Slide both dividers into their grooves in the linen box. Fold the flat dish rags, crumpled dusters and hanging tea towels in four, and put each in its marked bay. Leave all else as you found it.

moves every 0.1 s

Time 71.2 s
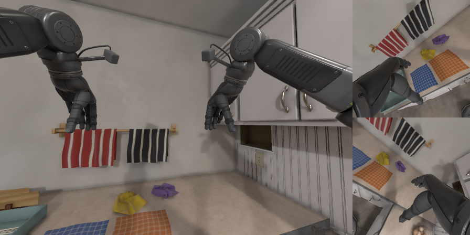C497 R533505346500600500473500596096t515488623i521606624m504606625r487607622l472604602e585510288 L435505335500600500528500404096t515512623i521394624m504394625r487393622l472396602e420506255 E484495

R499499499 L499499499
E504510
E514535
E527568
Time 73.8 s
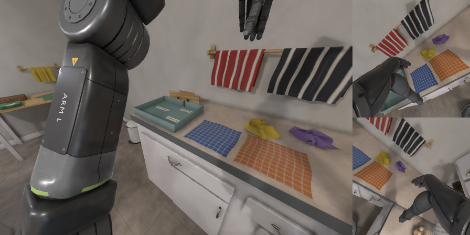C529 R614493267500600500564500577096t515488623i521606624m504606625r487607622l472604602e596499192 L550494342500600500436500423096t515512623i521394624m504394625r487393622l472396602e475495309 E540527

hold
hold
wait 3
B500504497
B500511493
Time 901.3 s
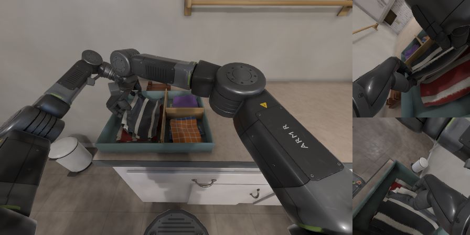C544 R450589338523597500403523501000t515540622i516555624m507545563r490543556l478542551e534539309 L450589380524596515403524501000t516459623i517443624m506455563r490457556l478459551e405564303 E500542

R485517499500500496500 L485517499500500497500
R489514499500500497500 L489513499500500497500i502516494
R492510498501500498500i503485494 L492510498
L496505498500500499500
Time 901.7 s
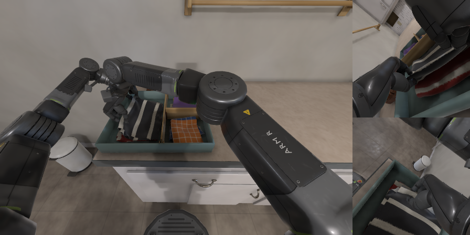C544 R446595338527596500404527501000t515540622i517555624m507545563r490543556l478542551e526543306 L446595380527595515404527501000t516459623i518443624m506455563r490457556l478459551e404568301 E500542

R500501498 Lt501483493i502517493
Rt502516494i502484493
R501499499 L502498499
hold
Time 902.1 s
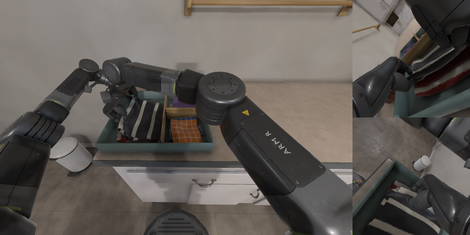C544 R445595338527596500404527501000t515540623i516555624m507545563r490543556l478542551e526543306 L446595380527595515404527501000t517459623i519444624m506455563r490457556l478459551e403568301 E500542

hold
hold
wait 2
R503498498 L503498498
hold
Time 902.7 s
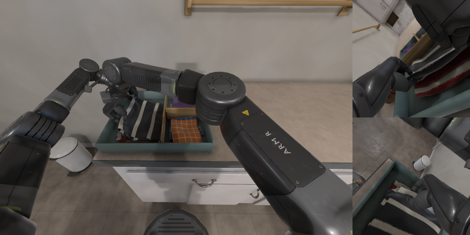C544 R446595338527596500404527501000t515541623i516555624m507545563r490543556l478542551e526543306 L446595380527595515404527501000t517459623i519444624m506455563r490457556l478459551e403568301 E500542

hold
hold
L501499499
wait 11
Rt502515494i503485494 Lt500484494i500515494
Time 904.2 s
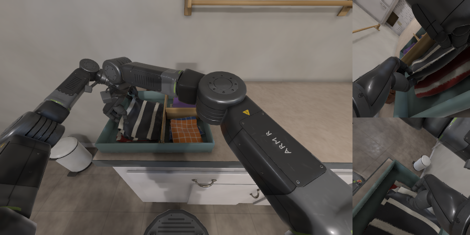C544 R446595338527596500404527501000t515541623i516555624m507545563r490543556l478542551e526543306 L446595380527595515404527501000t517459623i518444624m506455563r490457556l478459551e403568301 E500542

Rt502513495i503487495 Lt500487495i500513495
R501499499499500499500t502512496i502488496 Lt500488496i500512496
Rt501507498i501492497m500500502r500499502l500499501 L501499499501500499500t501493497i502509497m500500502r500501502l500500501
Rt500498500i499500499m500498507r500496504l501499503 L500499499t500502500i500501500m500501507r500502507l501501503
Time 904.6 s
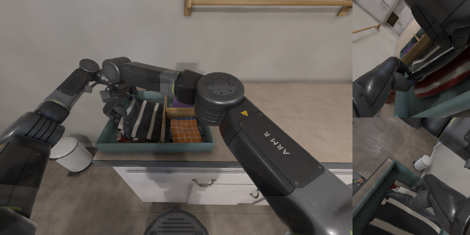C544 R446595338528596499404528501000t516540623i517556624m507545564r490542557l478542552e525544306 L446595380528595516404528501000t516460623i516443625m506455564r490458557l478459551e403569301 E500542

Rt499491501i498507501m500499506r500498508l501498507 Lt499509501i499494501r500502506l501502507
R501499499t499490501i498508501m499499508r500499507l501498506 L500498499t499510501i498493501m500501509l500501504
Rt499491501r500500505 Lt500509501i499493501r500500502l500501502
Rt500496501m500500505l500499502 Lt500504500i500497500r500500502l500500502
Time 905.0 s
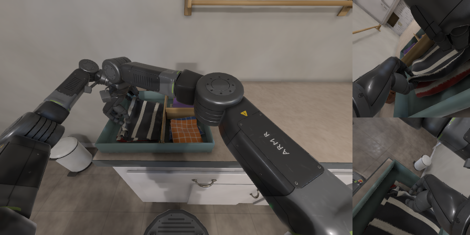C544 R446595338528596499404528501008t514531624i515563625m506543573r490540565l479539558e525544306 L446595380528595516404528501008t515470624i515437626m506457573r490459563l478460556e403569301 E500542

Rm500500502r500500502l500500502 Lt500501500
Rt501498500i500502500 Lt500501500i500498500r500500502
L501498499t500502500r500500502l500500502
R500498498t500498500i500502500 L500497499t500503500i499497500
R499497498t500496500i500504500 L499497499t500504500i499496500
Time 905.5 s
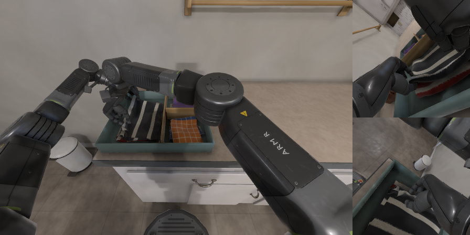C544 R445595338528596499404528501011t515528624i515565625m506544574r490540566l479539560e524544306 L446595380528595516404528501011t515472624i515435626m506457574r490460565l478461559e403569301 E500542

R499496499t500497500 L498496498t500502500i500498500l501500500
R499496499t500495500i500505500 L498496498t500505500i500495500
R498495499t500498500i499502500 L498494499t500502500i500498500
R497493498t500496500i499504500 L497493499500499501500t500505500i500495500
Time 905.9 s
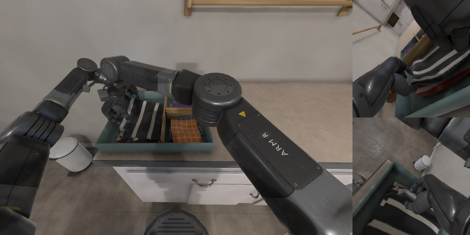C544 R444594338528596499404528501018t515524624i515570625m506544574r490540566l479539560e523543305 L445594380528595516404528501017t515476624i515430625m506457574r490459566l479461559e403568301 E500542

R497490498500500501500 L497490499t500502500i500498500
R497484499501500503500t500497500i500503500 L496484498500500502500t500503500i500497500
R497478499501500504500t500498500 L497478498500500503500
R500476499500500504500e501488497 L500475498500500505500e503482504
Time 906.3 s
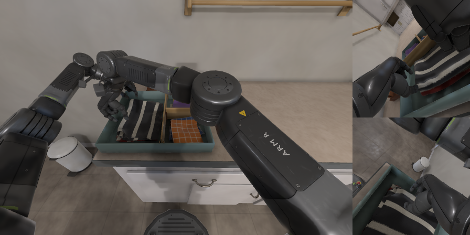C544 R443589338526597500403526501022t515521624i515573625m506544574r490540566l479539560e522541304 L443588380526595516403526501022t515479624i515427626m506457574r490459566l479461559e403565302 E500542

R502476498500500504500 L502477498500500505500e503481504
R504477499500500505500 L504477499500500505500
R504478498500500505500 L505478499500500504500
R506479499500500505500 L506478499500500504500
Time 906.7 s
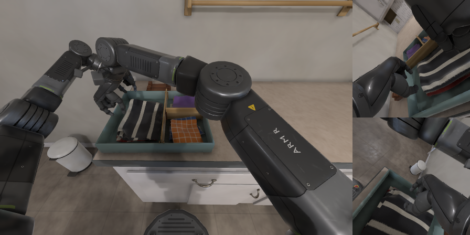C544 R443580338520598500402520501023t515521624i515573625m506544574r490540566l479539560e525537305 L443580380520597516402520501022t515479624i515427626m506457574r490459566l479461559e405558303 E500542

R507480499500500504500 L506480498500500505500
R507483499500500504500 L506483498500500504500
R506488498 L506487498500500503500
R505493498 L504493498
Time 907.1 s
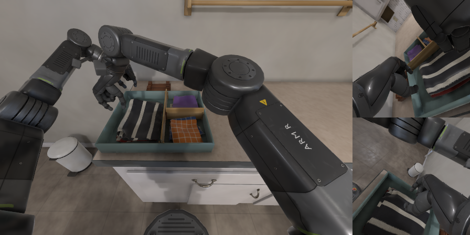C544 R444574338515599500401515501023t515521624i515573625m506544574r490540566l479539560e529535306 L445574380515598516401515501022t515479624i515427626m506457574r490459566l479461559e406554304 E500542

R503496498500500501500
hold
R501499499
hold
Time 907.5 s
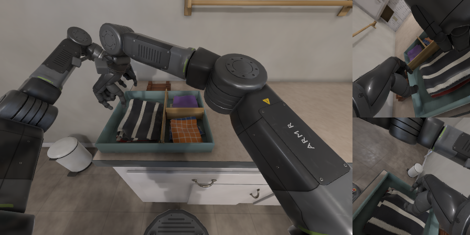C544 R445573338514599500401514501023t515521624i515573625m506544574r490540566l479539560e531534306 L445573380515598516401515500022t515479624i515427626m506457574r490459566l479461559e407553304 E500542

R505498498500502500500t500499500i500501500 L502497498500499501500t501501500i500499500
R512496497500504501500 L502495497499496501500
R521492496500507502500t500497500i500502500 L503491496498492501500t500503500i500497500
R529489494499510502500i500502500e537488506 L505489494497489501500i500498500
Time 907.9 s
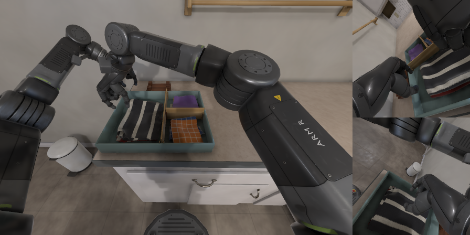C544 R450572337513599499401513507025t515519624i515575625m506544574r490540566l479539560e536533307 L446572379512598515401514493025t515481624i515425626m506457574r490459566l479461559e405553303 E500542

R535486493499512503500t500496500i500503500e545485504 L506486492497486501500t500504500i500497500
R539486492499514503500e549484501 L506485490496484501500
R541486493499515503500t501497500i500504500e549484498 L506485489496484501500t500504500i500496500
R541486493499515503500 L506486488495484501500i500497500
